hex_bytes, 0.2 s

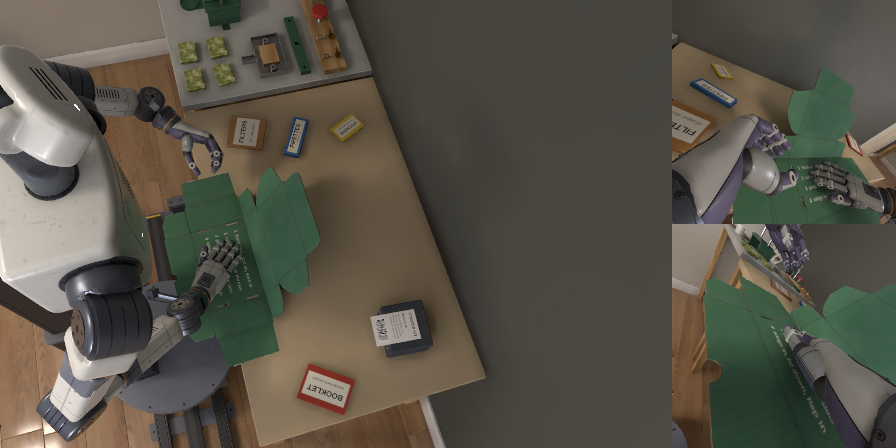R -212 1514 485, 11 95 29, 34 -31 89, 20, tips 56 104 75, 26 135 105, 5 142 114, -17 139 103, -40 123 85. L -240 1361 726, 25 38 -89, -95 -6 -30, 28, tips 15 -25 124, 21 -68 125, 4 -68 126, -13 -69 122, -27 -71 109. Base. Camera 2268, 7 92 39, 100 -8 0

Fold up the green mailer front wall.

7FE83D74E7DA8037EFC7980080080080B8467C080081F7E87FA81E7E18008008007E38BA8358A470A9C7B46800800800800800800800800800800800800800800800800800800
